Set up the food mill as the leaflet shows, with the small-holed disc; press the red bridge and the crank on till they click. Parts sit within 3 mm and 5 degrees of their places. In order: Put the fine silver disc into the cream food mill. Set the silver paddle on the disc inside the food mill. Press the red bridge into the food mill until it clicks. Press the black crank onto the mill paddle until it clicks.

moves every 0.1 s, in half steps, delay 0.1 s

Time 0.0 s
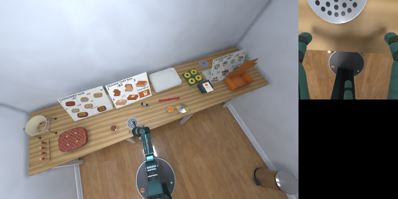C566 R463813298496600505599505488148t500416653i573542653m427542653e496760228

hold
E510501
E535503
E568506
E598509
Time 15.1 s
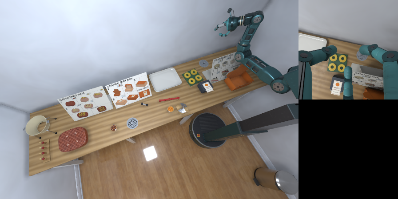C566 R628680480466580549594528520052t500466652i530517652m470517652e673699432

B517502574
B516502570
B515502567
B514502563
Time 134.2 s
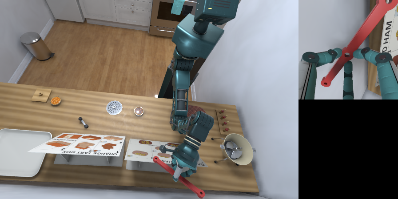C562 R554654246496582443559547565023t500477652i517510650m485508651e565678309

R626504498504478498500i495489496m504491497
R626508504506478498500i495489496m504491497
R626512512508478498500i495489496m504491496
R625514518508478500500i495489496m504491496
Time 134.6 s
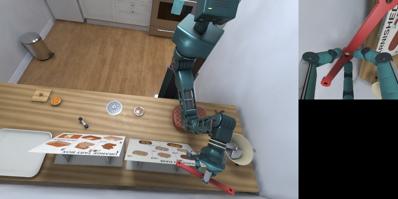C562 R582656247507585447548544576023t500477652i517510650m485508651e581677311

R623516524510478500500i496489496m504491496
R621520528512478500500i495489496m504491497
R619524534514480502500i495489496m504491497
R617526540514480502500i495489496m504491497
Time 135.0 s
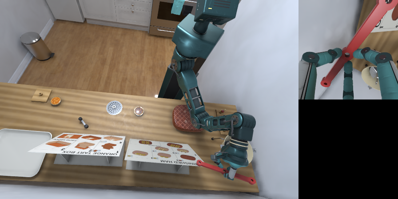C562 R609661253513589457535537586023t500477652i517510650m485508651e595676317

R613530544516480501500i495489496m504491497
R610536548518482503500i495489496m504491497
R606540553520484505500i495489496m504491497
R602544559520484507500i495489496m504491497
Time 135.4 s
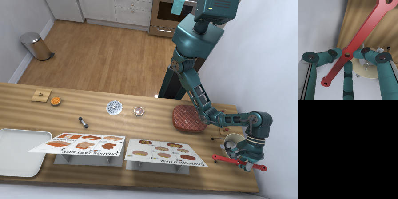C562 R634669264516594471522525594023t500477652i517510650m485508651e608675324

R596550561520484509500i495489496m504491496
R592556563522484511500i496489496m504491496
R586558563522486513500i496489496m504491496
R578558562523490515500i495489496m504491497
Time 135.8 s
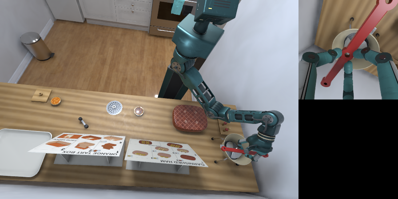C562 R654681278509599489509510599023t500477652i517510650m486508651e618674332

R564554554519492515500i495489496m504491497
R545542543514494512500i495489496m504491497
R527528525510496508500i495489496m504491497
R508512510i495489496m504491497
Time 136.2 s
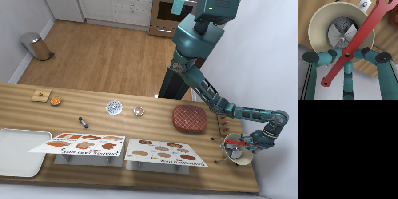C562 R665691287499600501504499600023t500477652i517510650m485508651e623672337

Ri495489496m504491497
R498498500i495489496m504491497
Ri495489496m504491497
Ri495489496m504491496
R500500498i496489496m504491496
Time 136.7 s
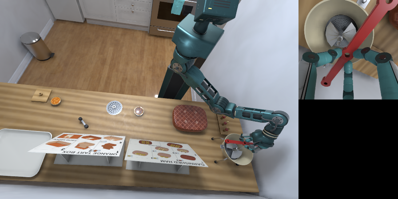C562 R665691288499600501504499600023t500477652i517510650m485508651e623672337

R502504488496500498500i496489496m504491496
R503510476492500498500i495489496m504491497
R503518476492500500500i495489496m504491497
R501524482494500500500i495489496m504491497
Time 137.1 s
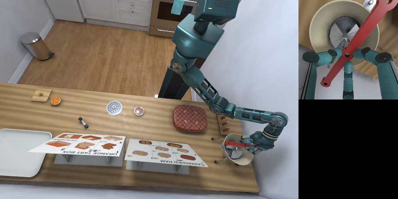C562 R665693284500600497503503600023t500477652i517510650m485508651e623672337

R502526490i495489496m504491497
R500526496i495489496m504491497
R500524500i495489496m504491497
R498522500i495489496m504491497
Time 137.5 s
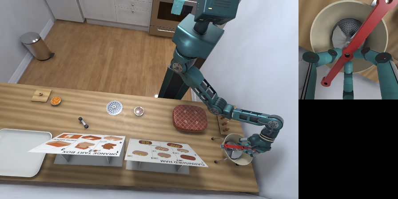C562 R666699282500600496504504600023t500477652i517510650m485508651e621675337

R500520500i495489496m504491496
R500518500i496489496m504491496
R500518502i496489496m504491496
R500516502i495489496m504491497
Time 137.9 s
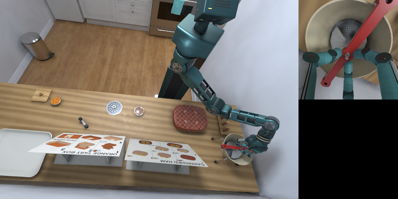C562 R666703282500600496503504600023t500477652i517510650m486508651e621678338

R500510500i495489496m504491497
Ri495489496m504491497
Ri495489496m504491497
Ri495489496m504491497
R500500500t500512495i496494498m504494498
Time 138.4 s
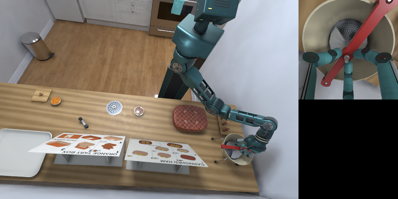C562 R666704282500600496503504600023t500477652i517510650m485508651e620678338

Rt500504498i499497499m501498499
Rt500499500i501500500m499500500
Rt500499500m499501500
Rt500499500i502501500m498501500
Rt500498500i502501500m497501500
Ri503502500m497502500
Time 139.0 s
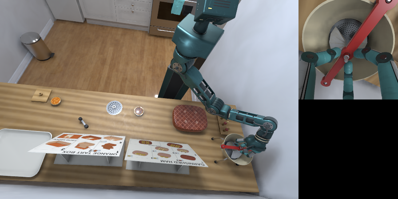C562 R666704282500600496503504600027t500474653i519511651m484509651e620679339

Rm497502500
Ri503501500m499501500
Ri501501500
R500498500t500499500i502501500m498501500
R498488498t500496500i504502501m493504501
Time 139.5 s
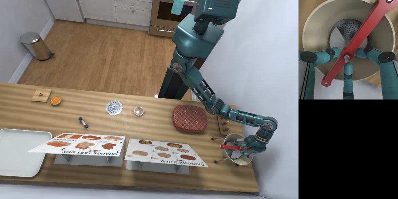C562 R666704282500600496504504600033t500473653i522512651m481511651e620678338

R498476494502500500500i504502501m493504501
R496476486i504502502m494503501
R493484478504500500500
R495500478506500500500m498501500
